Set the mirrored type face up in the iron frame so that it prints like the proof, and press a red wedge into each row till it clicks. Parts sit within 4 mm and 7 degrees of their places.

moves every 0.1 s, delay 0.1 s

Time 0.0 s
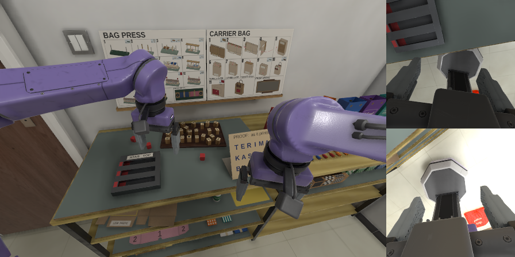C537 R540586294500600500598500480094e606527244 L474578329500600500598500480094e403529284 E511537

hold
R500498500 L500498500
R500494500e500494500 L500494500e500494500
R500487500e500487500 L500487500e500488500
R500480500e500479500 L500480500e500479500
R500473500e500473500 L500473500e500474500
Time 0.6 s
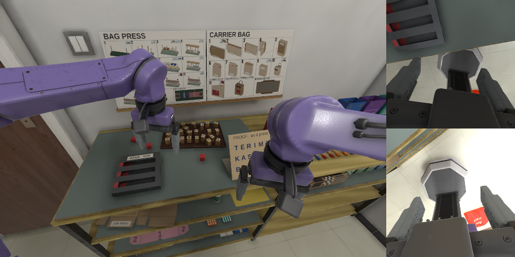C537 R540586294500600500598500480094e606527243 L474577329500600500598500480094e403529284 E511537

R500466500e499469499 L500466500e501469499
R500465500e499468499 L500464500e501468499
R500464500e499468498 L500464500e501468499
R500468499e500469499 L500468499e500469499
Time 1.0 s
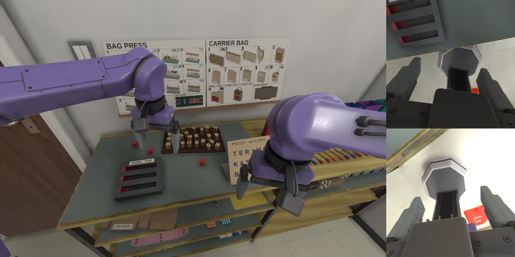C537 R540585295500600500598500480094e606527243 L474576329500600500598500481094e404528284 E511537

R500469500e500470500 L500470500e500470500
R500470500e500470500 L500470500e500470500
R500471500e500471500 L500471500e500470500
R500471500e500471500 L500470500e500470500
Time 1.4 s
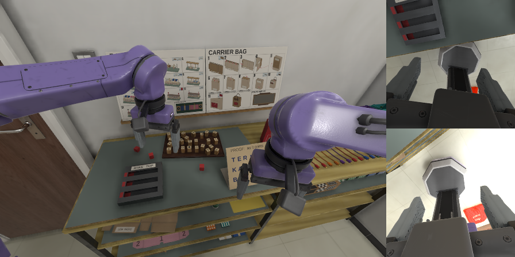C537 R540584295500600500598500480094e606526243 L474576329500600500598500480094e404528284 E511537

R500471500e500470500 L500470500e500470500
R500470500e500470500 L500470500e500470500
R500470500e500470500 L500470500e500470500
R500471500e500471500 L500471500e499471500
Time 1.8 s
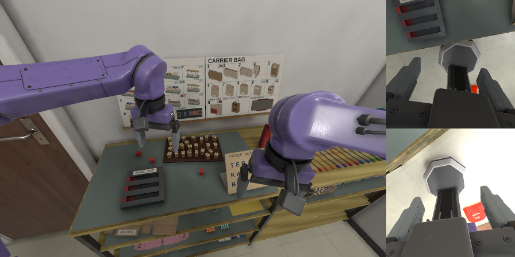C537 R540584295500600500598500480094e606526243 L474576329500600500598500480094e404528284 E511537

R500471500e500471500 L500471500e500471500
R500472500e500471500 L500472500e499471500
R500471499e500471500 L500471500e500471500
R500471499e500471500 L500472500e500471500
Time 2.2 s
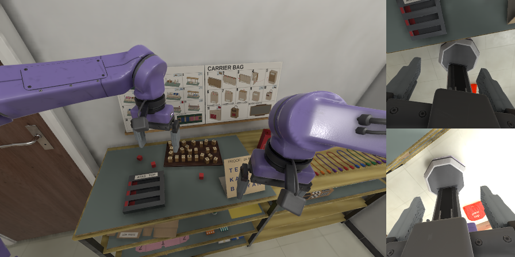C537 R540584295500600500598500480094e606526243 L474576329500600500598500480094e404528284 E511537

R500475499e501472501 L500475499e499472501
R500481500e502476502 L500481499e498476501
R500489500
hold
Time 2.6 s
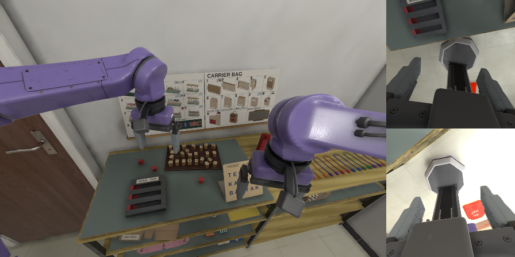C537 R540586294500600500598500480094e606527244 L474578329500600500598500480094e403529284 E511537

L500498501
hold
hold
hold
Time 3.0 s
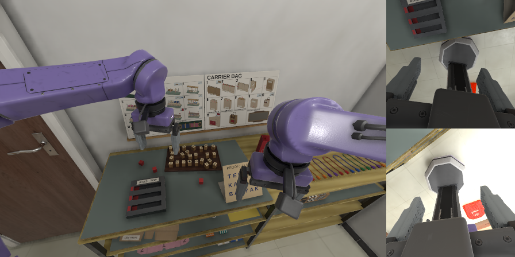C537 R540586294500600500598500480094e606527244 L474578329500600500598500480094e403529284 E511537

hold
B500500505
B500500513
B500500524
L498500500 B500500534
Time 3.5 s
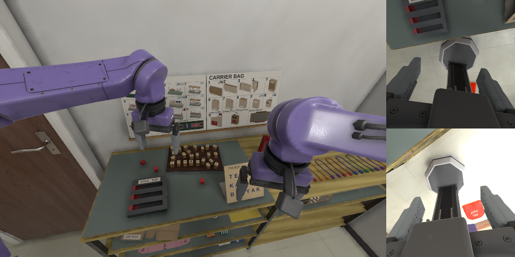C537 R539586294500600500598500480094e606527244 L474578329500600500598500480094e403529284 E511537

B500500544
B500500553
R499500500 B500500561
R499500500 L499499499 B500500568
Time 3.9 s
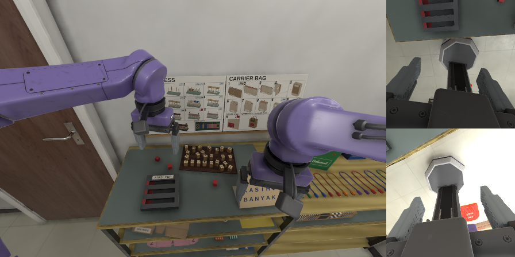C537 R540586294500600500598500480094e606527243 L474578329500600500598500480094e403529284 E511537

B500500574
R499499500 B500500580
R499499500 B500500584
R499499500 L499500500 B500500587
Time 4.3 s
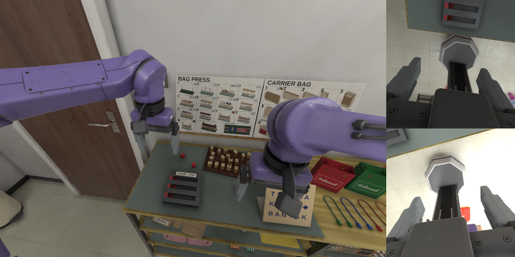C537 R539586294500600500598500480094e606527244 L474578329500600500598500480094e403529284 E511537

B500500588
B500500590
B500500589
B500500588
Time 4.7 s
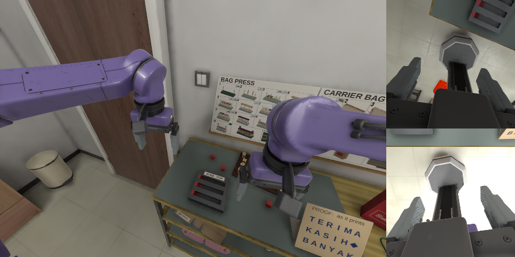C537 R539586295500600500598500480094e606527244 L474578329500600500598500480094e403529284 E511537

B500500584
B500500581
B500500575
B500500569
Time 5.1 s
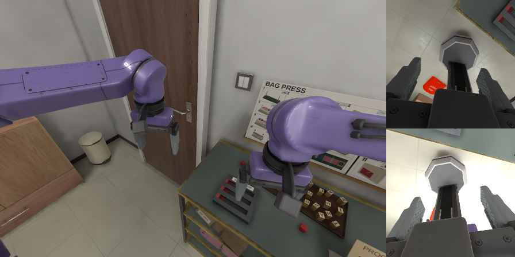C537 R539586295500600500598500480094e606527244 L474578329500600500598500480094e403529284 E511537

B500500561
B500500553
B500500544
B500500535
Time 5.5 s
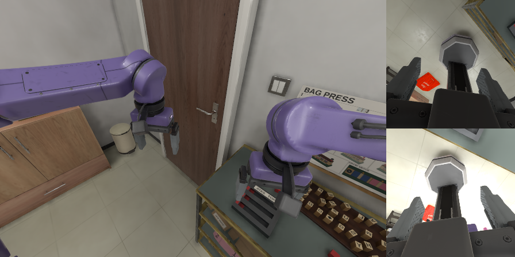C537 R539586295500600500598500480094e606527244 L474578329500600500598500480094e403529284 E511537

L502500500 B500500525
B500500515
R502500499
L502499500
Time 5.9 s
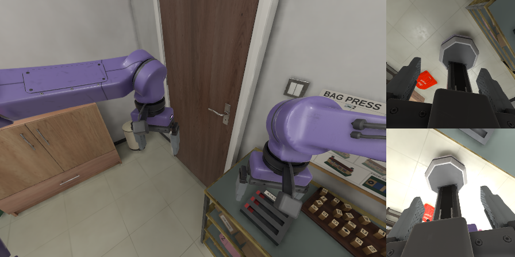C537 R539586295500600500598500480094e606527244 L474578329500600500598500480094e404529284 E511537

hold
hold
hold
hold
E495501
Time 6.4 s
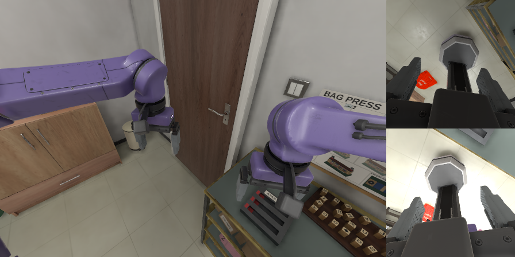C537 R540586294500600500598500480094e606527243 L474578329500600500598500480094e404529284 E511537

E476506
E446514
E410523
E379530
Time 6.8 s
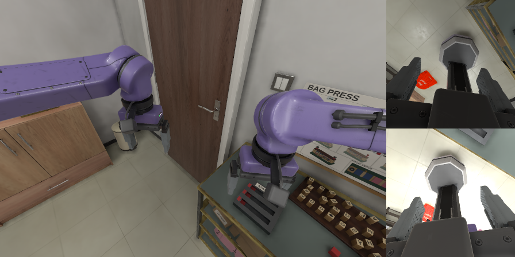C539 R529585300500600500600500496094e603526261 L458577325500600500600500496094e396528269 E502539

E359535
E353537
E363535
E387529
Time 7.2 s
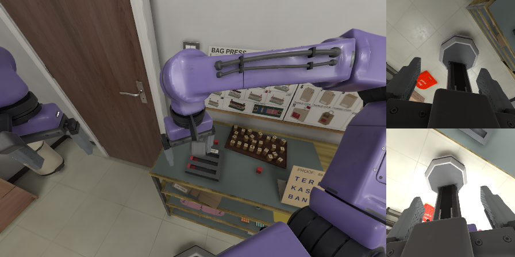C547 R485582307500600500586500551094e569523313 L413574289500600500586500551094e390525209 E469547

E422519
hold
hold
hold
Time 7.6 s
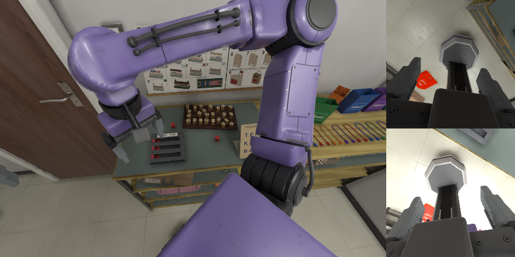C551 R466581301500600500570500571094e545522329 L401572266500600500570500571094e400524182 E454551

hold
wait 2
R500501501500500500460
R502506508500502500460
R504512516500505500460
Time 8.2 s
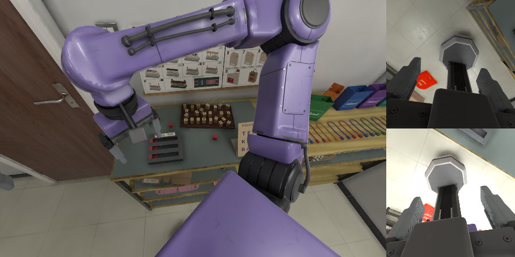C551 R465581301500600500569500572077e544522330 L400572265500600500569500572094e400524181 E454551

R507520528500508500466
R510527538500510500500
R512535549500513500500e519526519
R514541555500515500500e521531521
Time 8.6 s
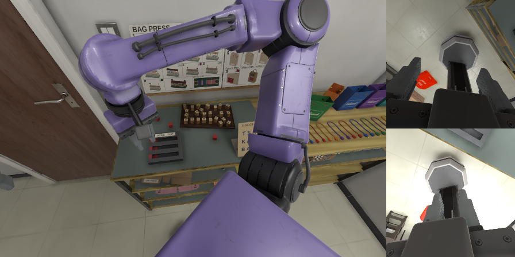C551 R467587309500600500575500566028e548527334 L400572265500600500569500572094e400524181 E454551

R515544560500516500500e522534520
R515546562500517500500e522534518
R516547562501517500500e520534515
R516547562501517500500e518533514
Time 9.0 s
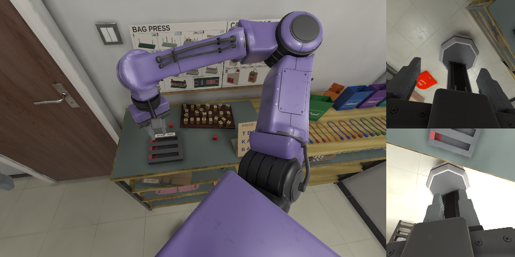C551 R471600327500600499585501553028e555537339 L400573265500600500569500572094e400524181 E454551

R516547563501517500500e516532512
R516547563501517500500e513529510
R515547564501518500500e509527509
R516547564501517500500e506525508
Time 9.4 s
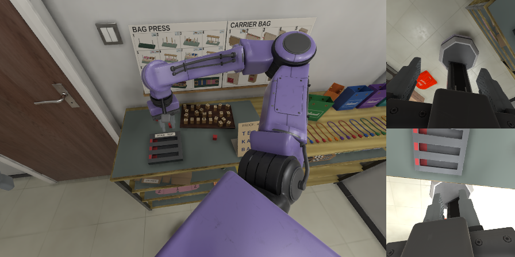C551 R476614345500600499593501538028e559546343 L400572265500600500569500572094e400524181 E454551

R516547564501518500500e502523508
R516547564501517500500e498521508
R516547564501517500500e494519508
R515547564501517500500e490517508
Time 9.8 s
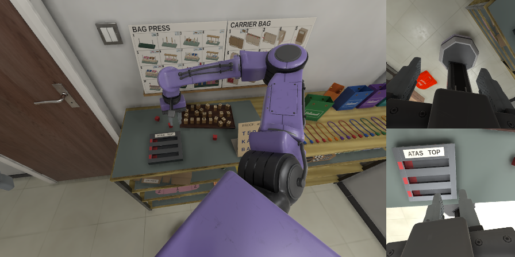C551 R481628364500600499598500520028e559553345 L400572265500600500569500572094e400524181 E454551

R515547563501517500500e485517509
R515547562501517500500
R514546557501515500500
R512543551501514500500
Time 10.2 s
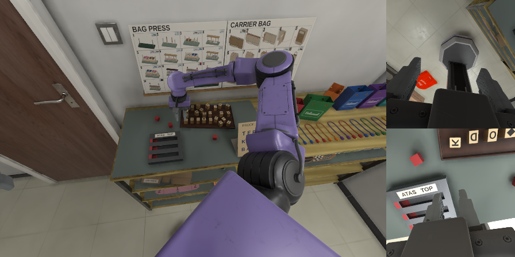C551 R485642383500600499600500503028e554557348 L400572265500600500569500572094e400524181 E454551

R509537541501511500500
R506530532501509501500
R503520520
hold
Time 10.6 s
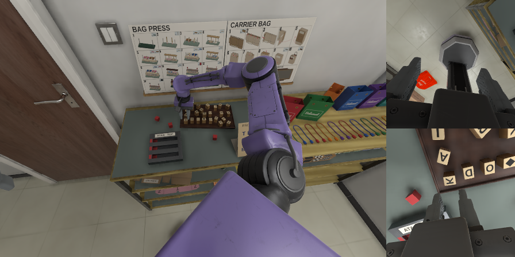C551 R488654395500600499600500491028e548562350 L400573265500600500569500572094e400524181 E454551

R501504504
hold
hold
R499508501
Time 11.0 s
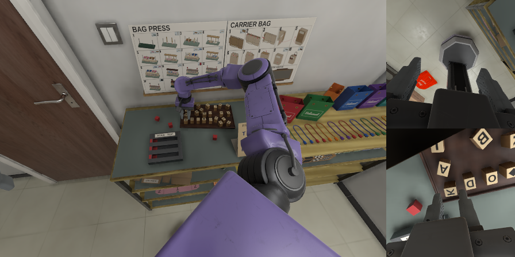C551 R489655397500600500599500489028e547562350 L400572265500600500569500572094e400524181 E454551

R499516501
R499521501
R499521500
R499517500e494509502
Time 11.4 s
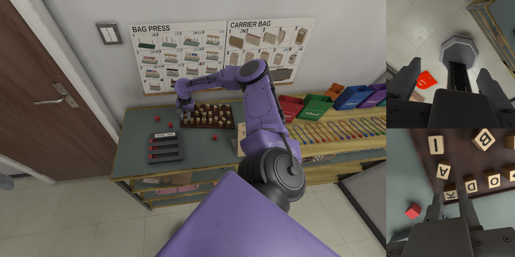C551 R488659397500600500599500489028e545564351 L400573265500600500569500572094e400524181 E454551

R500513500e496509502
R500508500
hold
hold
